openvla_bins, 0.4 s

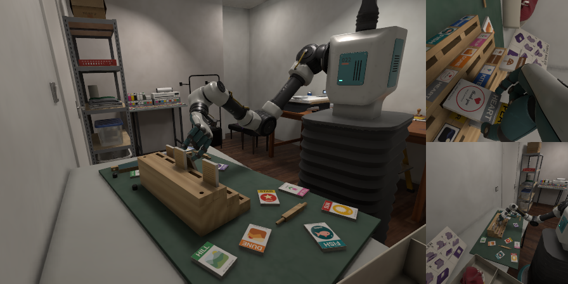R -75 38 691, -55 81 -23, 66 25 -71, 34, tips 15 13 124, 15 78 125, 6 45 63, -10 42 56, -22 42 51. Base. Camera 387, -4 -96 -29

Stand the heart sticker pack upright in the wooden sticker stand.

136 128 139 121 134 124 50 128 128 128 128 128 128 128 128 128 128 128 128 128 128 128 128 128 128
